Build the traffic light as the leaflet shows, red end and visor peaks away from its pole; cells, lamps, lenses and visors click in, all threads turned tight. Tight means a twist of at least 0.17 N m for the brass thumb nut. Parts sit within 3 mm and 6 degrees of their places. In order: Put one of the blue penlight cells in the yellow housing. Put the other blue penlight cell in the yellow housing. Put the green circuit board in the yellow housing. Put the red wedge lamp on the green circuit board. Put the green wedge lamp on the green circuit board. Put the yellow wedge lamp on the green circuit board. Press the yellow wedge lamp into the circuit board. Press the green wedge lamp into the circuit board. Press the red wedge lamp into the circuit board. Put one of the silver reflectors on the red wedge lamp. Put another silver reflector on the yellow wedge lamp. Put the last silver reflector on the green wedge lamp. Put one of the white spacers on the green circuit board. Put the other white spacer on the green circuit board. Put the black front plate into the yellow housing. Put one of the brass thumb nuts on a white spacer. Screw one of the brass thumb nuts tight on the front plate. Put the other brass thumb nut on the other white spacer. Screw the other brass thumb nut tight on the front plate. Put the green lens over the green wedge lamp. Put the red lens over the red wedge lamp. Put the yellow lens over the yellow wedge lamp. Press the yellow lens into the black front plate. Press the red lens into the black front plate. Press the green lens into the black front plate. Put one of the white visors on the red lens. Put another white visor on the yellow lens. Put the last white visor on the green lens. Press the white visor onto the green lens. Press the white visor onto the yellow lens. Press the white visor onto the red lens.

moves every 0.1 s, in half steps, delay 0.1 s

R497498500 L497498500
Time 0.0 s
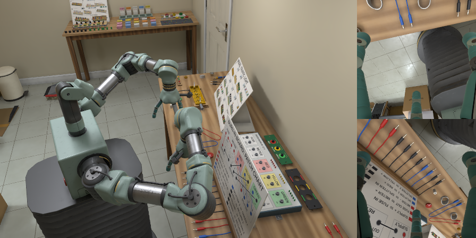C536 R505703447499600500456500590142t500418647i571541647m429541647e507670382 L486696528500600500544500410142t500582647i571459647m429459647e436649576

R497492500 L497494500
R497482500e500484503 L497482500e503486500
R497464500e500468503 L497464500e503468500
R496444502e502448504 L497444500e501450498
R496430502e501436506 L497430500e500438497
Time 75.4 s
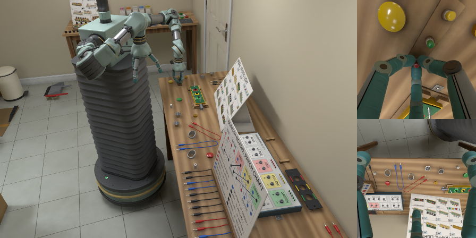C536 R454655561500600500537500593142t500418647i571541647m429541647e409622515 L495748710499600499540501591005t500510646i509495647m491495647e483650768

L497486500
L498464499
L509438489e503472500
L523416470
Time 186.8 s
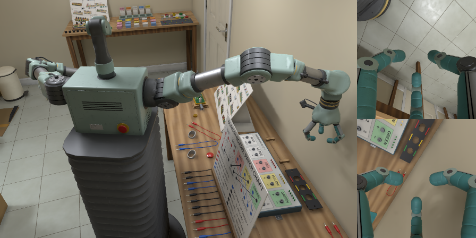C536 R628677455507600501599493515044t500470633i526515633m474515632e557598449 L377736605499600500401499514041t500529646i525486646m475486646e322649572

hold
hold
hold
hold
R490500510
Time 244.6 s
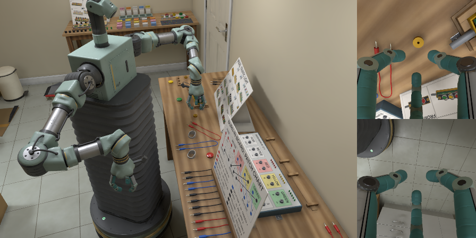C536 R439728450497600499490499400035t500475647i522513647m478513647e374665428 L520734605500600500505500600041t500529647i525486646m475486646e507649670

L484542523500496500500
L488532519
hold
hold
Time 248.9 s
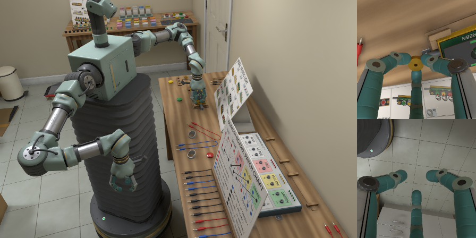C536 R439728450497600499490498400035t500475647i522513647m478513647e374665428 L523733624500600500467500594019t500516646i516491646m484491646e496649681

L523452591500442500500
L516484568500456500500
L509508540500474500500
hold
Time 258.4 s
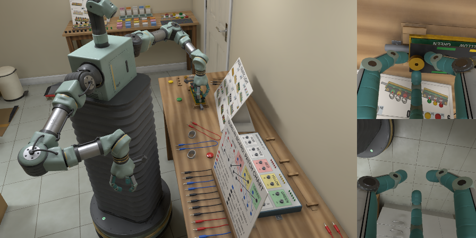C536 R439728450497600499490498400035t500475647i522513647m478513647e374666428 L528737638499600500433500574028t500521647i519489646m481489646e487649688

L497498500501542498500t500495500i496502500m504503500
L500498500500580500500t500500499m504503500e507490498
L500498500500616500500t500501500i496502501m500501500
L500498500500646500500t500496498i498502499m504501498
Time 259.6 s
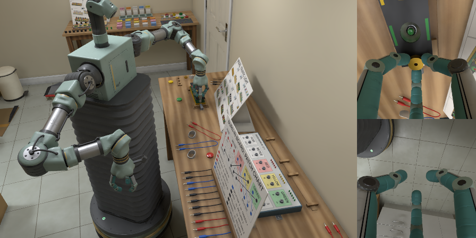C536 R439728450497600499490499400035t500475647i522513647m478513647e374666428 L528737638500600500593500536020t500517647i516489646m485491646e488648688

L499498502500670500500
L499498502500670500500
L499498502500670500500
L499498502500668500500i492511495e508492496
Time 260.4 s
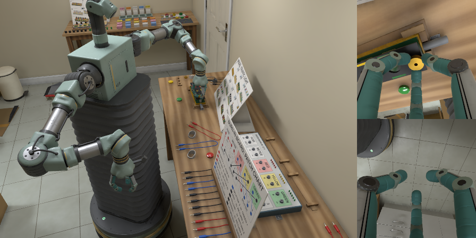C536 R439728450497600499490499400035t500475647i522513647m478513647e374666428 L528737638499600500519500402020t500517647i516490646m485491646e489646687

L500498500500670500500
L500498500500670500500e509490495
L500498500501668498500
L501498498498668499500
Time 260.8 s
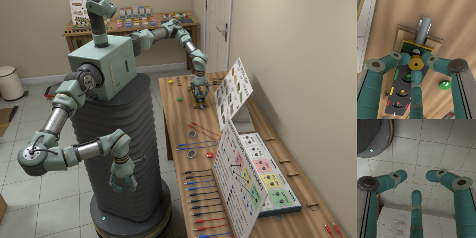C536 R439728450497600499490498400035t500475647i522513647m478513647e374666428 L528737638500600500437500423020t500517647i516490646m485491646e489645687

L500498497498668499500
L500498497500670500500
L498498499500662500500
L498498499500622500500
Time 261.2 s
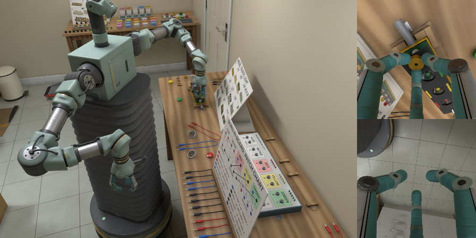C536 R439728450497600499490498400035t500475647i522513647m478513647e374666428 L528737638500600500400500499020t500518647i516490646m485491646e490644687

hold
Li491511494m510504496
hold
hold
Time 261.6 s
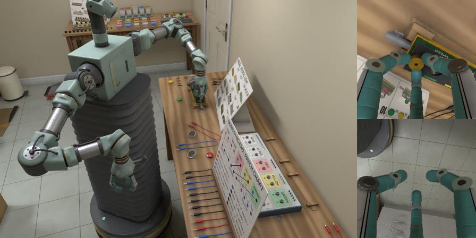C536 R439728450497600499490498400035t500475647i522513647m478513647e374666428 L528737638500600500408500539020t500518647i516491646m485491646e490644687

hold
L498498499500496497500t500492497i493508496m507503497
L497496498500492497500t500497499i498503499m502501499
L497496498500478497500t500501500i501500500m499500500
L497496498500460500500t500502500i502499500m498499500e504498498
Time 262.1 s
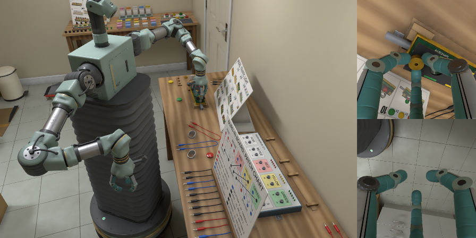C536 R439728450497600499490498400035t500475647i522513647m478513647e374665428 L528737638500600500408500539020t500518647i516490646m485491646e490644687

L497496498500420500500t500503500i503498500m498498500
L498496499500384500500t500504500i504498500m497498500
L498496499500354500500t500504499i502499500m497498500
L497496500500340500500
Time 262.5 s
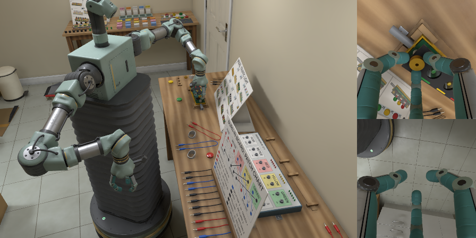C536 R439728450497600499490498400035t500475647i522513647m478513647e374666428 L528737638501600500400501508027t500522648i519489646m482489647e490644687

L497498500500334500500m498500500e504502498
L499498502500332500500m499500500
L499498502500332500500
L499498502500332500500
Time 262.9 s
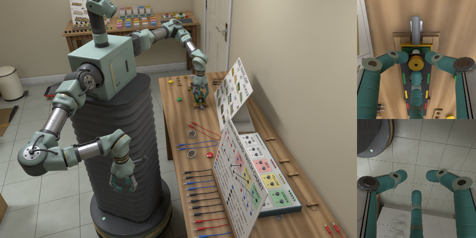C536 R439728450497600499490498400035t500475647i522513647m478513647e374666428 L528737638500600501428501431031t500524647i520488646m479488647e490645687

L497498500500332500500i501500500
L497498500500332500500
L497498500500332500500
L499498502500332500500e500504500
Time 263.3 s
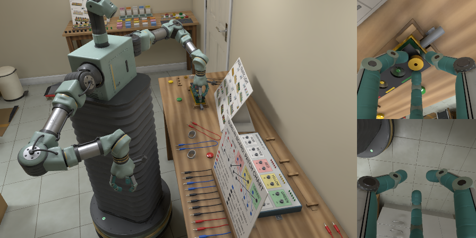C536 R439728450497600499490498400035t500475647i522513647m478513647e374666428 L528737638499600501506501400032t500524647i521488646m479488647e489646687

L499498502500330500500
L499496502500330500500
L497498500500330500500
L497498500500332500500
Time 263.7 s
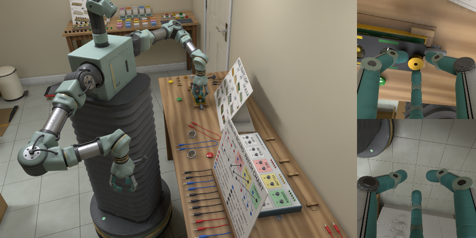C536 R439728450497600499490498400035t500475647i522513647m478513647e374665428 L528737638499600500581501441032t500524647i521488646m479488647e489646687

L497498500500332500500
L499496502500332500500e500502500
L499496502500332500500
L500496500500332500500
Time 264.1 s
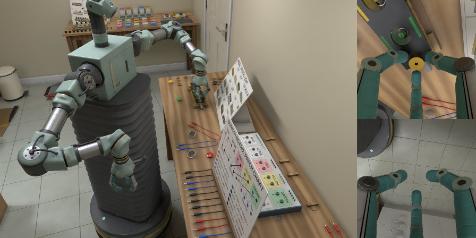C536 R439728450497600499490498400035t500475647i522513647m478513647e374665428 L528737638499600499597501524032t500524647i521488646m479488647e488648688

L498498499500332500500
L497498500500332500500
L497498500500332500500
L497498500500330500500
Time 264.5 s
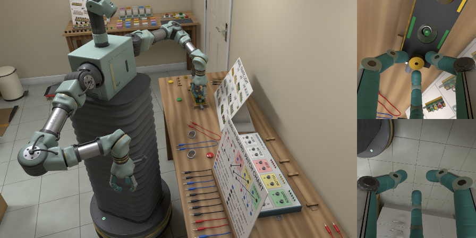C536 R439728450497600499490498400035t500475647i522513647m478513647e374665428 L528737638500600499544500590032t500524647i521488646m479488647e488648688

L497498500499330502500e504500498
L498498499500338500500
L498498499500380500500
L498496499500428500500
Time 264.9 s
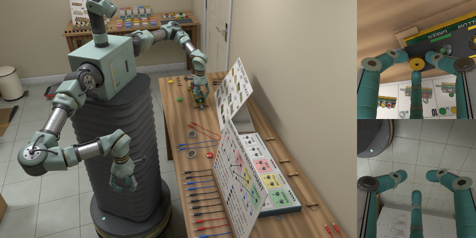C536 R439728450497600499490498400035t500475647i522513647m478513647e374666428 L528737638500600500459500591032t500524647i521488646m479488647e487648688

hold
hold
hold
L499498502
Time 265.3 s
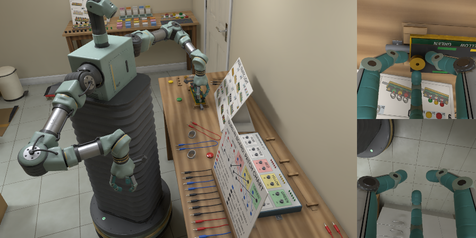C536 R439728450497600499490498400035t500475647i522513647m478513647e374666428 L528736638500600500433500574032t500524647i521488646m479488647e488648688

Lt500496500i496502500m504502500
L499500502500504500500t500495500m505503500
L499500502500510500500t500495500i496502500
L498500503500524500500t500495500i496502500m505503500
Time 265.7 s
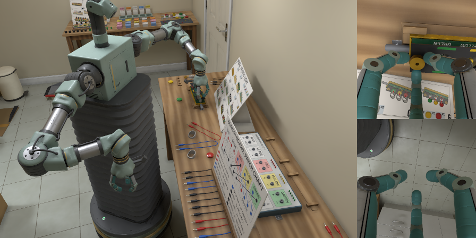C536 R439728450497600499490498400035t500475647i522513647m478513647e374666428 L528737638500600500433500574025t500521647i518490647m483490647e488648688

L498498503500542500500t500501500i496502500m503502500
L499498502500578500500t500499500i499500500m502501500
L499498502500616500500t500496498i496503498m506503497
L497500500500646500500t500492497i491506495m510505495
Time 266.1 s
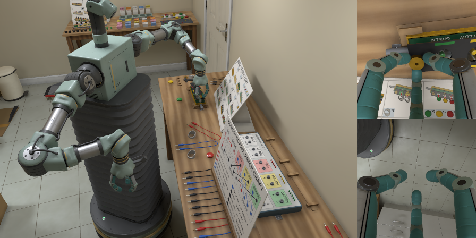C536 R439728450497600499490498400035t500475647i522513647m478513647e374666428 L528737638500600500454500589022t500520647i516490647m484491648e487648688

L497498500500660500500i492505495m509505495
L497498500500666500500i492506496
L497498500500668500500t500493497i492506496m510505495
L499498502500668500500t500492497i491507495m511505495e509492495
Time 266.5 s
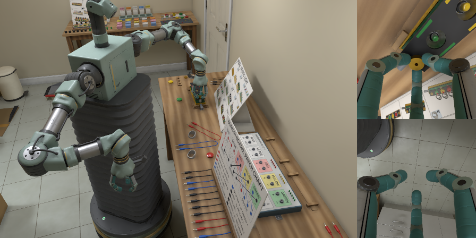C536 R439728450497600499490498400035t500475647i522513647m478513647e374666428 L528737638500600500532500595019t500518646i515490646m485492647e488648688

L499498502500668500500m512505494
L499496502498668499500
L499498502498668499500
L499498502498668499500i490507495
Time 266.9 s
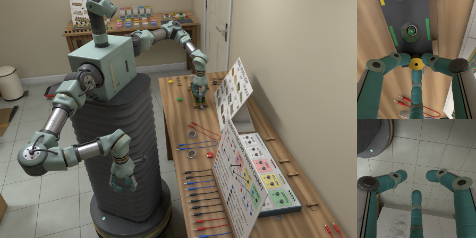C536 R439728450497600499490498400035t500475647i522513647m478513647e374666428 L528737638499600500593501536019t500518646i515490646m485492646e488647688

L497498500501670498500
L497498500501670498500
L498498499501670498500e508492496
L500498500500668500500
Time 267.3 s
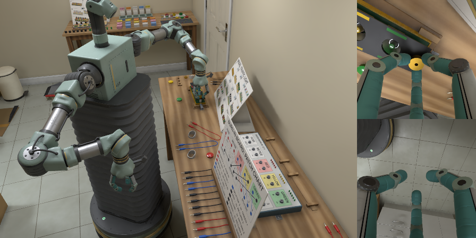C536 R439728450497600499490498400035t500475647i522513647m478513647e374666428 L528737638500600500587500451019t500518646i515490646m485492646e489647688

L500498500500668500500
L500498500500668500500
L500498500500670500500
L500498500500670500500
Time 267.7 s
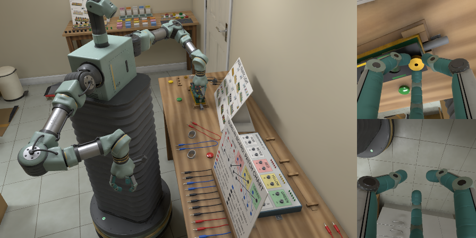C536 R439728450497600499490498400035t500475647i522513647m478513647e374666428 L528737638500600501519501402019t500518646i515490646m485492646e489646687

L500498500500670500500e508490496
L498498499500668500500
L498498499500668500500t500492496i491508495m512504494
L498498499500668500500
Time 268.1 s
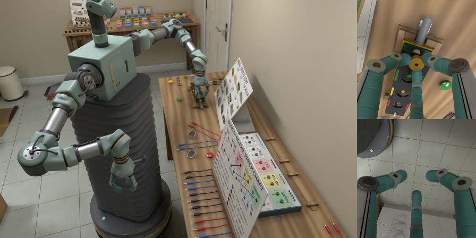C536 R439728450497600499490498400035t500475647i522513647m478513647e374666428 L528737638500600501437501423019t500518646i515490646m485492646e490645687

L498498499500668500500
L498498499500668500500
L497498500500662500500
L497498500500622500500e508490496
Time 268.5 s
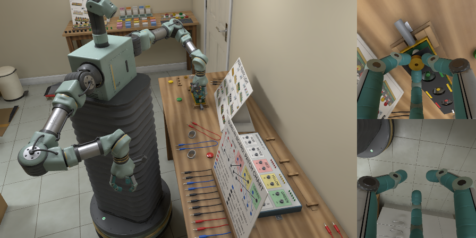C536 R439728450497600499490498400035t500475647i522513647m478513647e374666428 L528737638500600500400500499019t500518646i515491646m485491646e490644687

hold
Lt500493497i492506496m510504496
Lt500495498i494505497m508503497
hold
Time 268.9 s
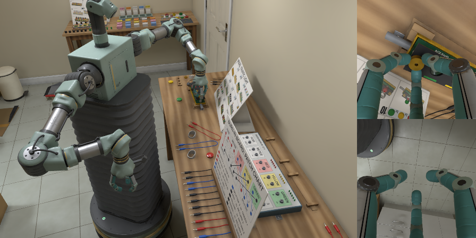C536 R439728450497600499490498400035t500475647i522513647m478513647e374666428 L528737638500600500408500539019t500518646i515490646m485491646e490643687

hold
L497496500500496500500t500496498i495504497m507502497
L498494499500490500500t500499499i498501499m502501499
L498494499500478500500t500501500i501500500m499500500
L498494499499460502500t500502500i502499500m498499500
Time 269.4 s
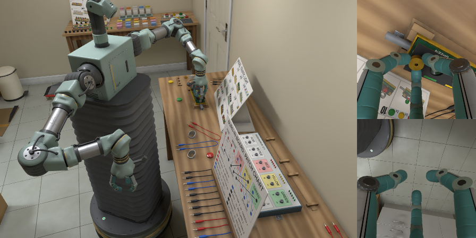C536 R439728450497600499490498400035t500475647i522513647m478513647e374666428 L528737638500600500408500539020t500518646i516490646m485491647e490643687

L498494499499422502500t500503500i503498500m497498500
L497496500500384500500t500503500i503498500m497498500
L497496500500354500500
L497498500500340500500m498499500
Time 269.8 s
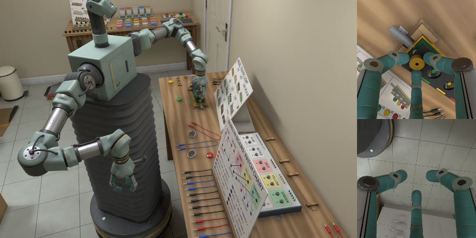C536 R439728450497600499490498400035t500475647i522513647m478513647e374666428 L528737638500600500400500508027t500522646i519488646m482489647e490643687

L499498502500334500500t500501500i501500500
L499498502500332500500
L499498502500332500500t500501500i501500500
L497498500500332500500e500504500
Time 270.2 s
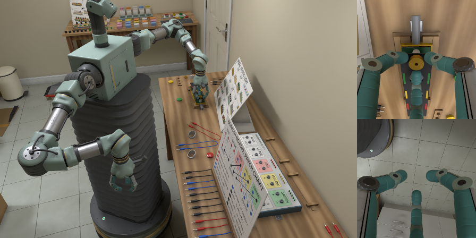C536 R439728450497600499490498400035t500475647i522513647m478513647e374666428 L528737638500600500428500431030t500523646i520488646m480488647e489645687

L497498500500332500500
L498496499500332500500
L497498500500332500500
L497498500500330500500
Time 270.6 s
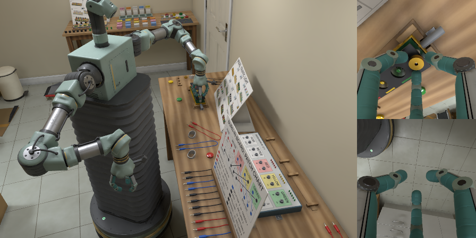C536 R439728450497600499490498400035t500475647i522513647m478513647e374665428 L528737638500600500506500400031t500524646i521488647m480488647e489646687

L499498502500330500500e503500500
L500496500500332500500
L500496500500332500500
L498496499500332500500
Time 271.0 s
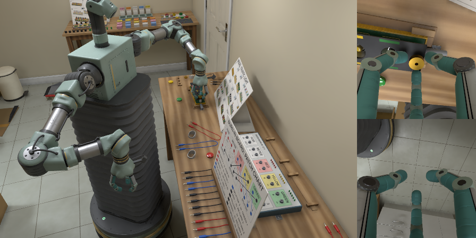C536 R439728450497600499490499400035t500475647i522513647m478513647e374666428 L528737638500600500581500441031t500524646i521488647m480488647e489646688

L497498500500332500500
L497498500500332500500
L497498500500332500500
L497498500500330500500
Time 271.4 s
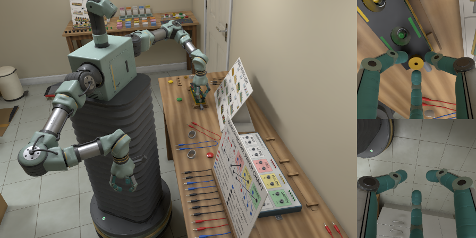C536 R439728450497600499490498400035t500475647i522513647m478513647e374666428 L528737638500600500597500524031t500524646i521488647m480488647e488647688

L497498500500330500500
L497498500500330500500e501504498
L499498502500332500500
L499498502500332500500
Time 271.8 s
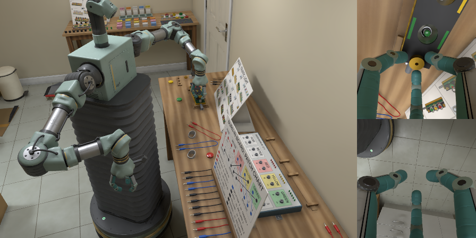C536 R439728450497600499490498400035t500475647i522513647m478513647e374666428 L528737638500600500543500590031t500524646i521488647m480488647e488648688

L499498502500332500500
L498498499500340500500
L498496499500380500500
L498498499500428500500
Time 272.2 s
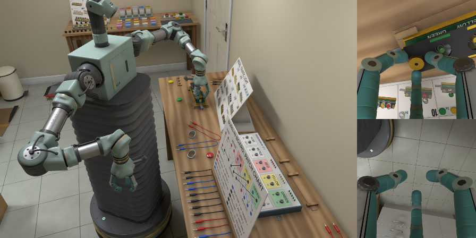C536 R439728450497600499490498400035t500475647i522513647m478513647e374665428 L528737638500600500459500591031t500524646i521488647m480488647e488649688

hold
hold
hold
hold
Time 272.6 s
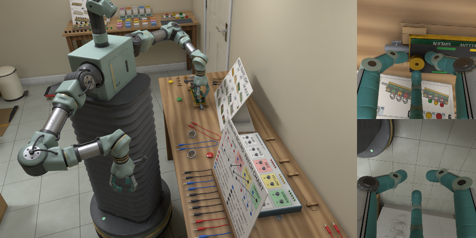C536 R439728450497600499490498400035t500475647i522513647m478513647e374666428 L528737638500600500433500574031t500524646i521488647m480488647e488649688

L499498502498504499500t500497500i497502500m504503500
L499498502498510499500t500496500i496503500m505503500
L498498503497522500500t500496500i496503500m505503500
L497498500499540502500t500496500i496503500m505503499e506490499
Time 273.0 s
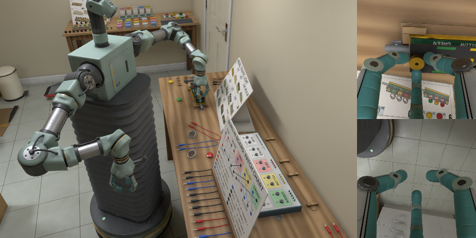C536 R439728450497600499490498400035t500475647i522513647m478513647e374665428 L528737638500600500435500576024t500521646i518490647m483490647e487649688

L497498500500578500500t500496500i496502500m503502499
L497498500500616500500t500499500i499501499m502501499
L497498500500646500500t500497498i495503497m507503497
L497498500500660500500t500494497i492505495m510504495
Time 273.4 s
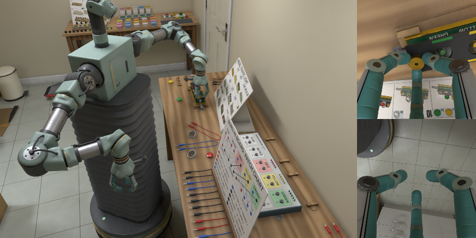C536 R439728450497600499490498400035t500475647i522513647m478513647e374666428 L528737638500600500470500595021t500519647i516490647m484492647e488648688

L499498502500666500500i492506496m511504495
L499498502500668500500t500494497i492506496m511505495
L499498502500668500500t500493497i491507495m512505494
L498498499500668500500i490507495
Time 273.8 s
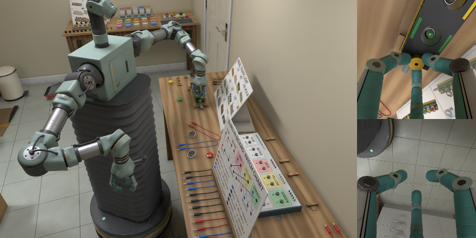C536 R439728450497600499490498400035t500475647i522513647m478513647e374666428 L528737638499600500552501585019t500518646i516491646m485492647e488648688

L498496499498668499500t500493497e505494496
L499496502498668499500
L499496502498670499500
L499498502500670500500
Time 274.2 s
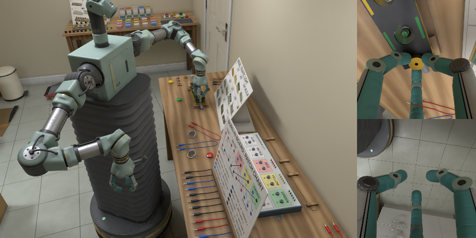C536 R439728450497600499490498400035t500475647i522513647m478513647e374665428 L528737638499600500599501515019t500518646i516491646m485492646e489647688

L498498499501670498500
L498498499501668498500e508492496
L498498499500668500500
L500496500500668500500
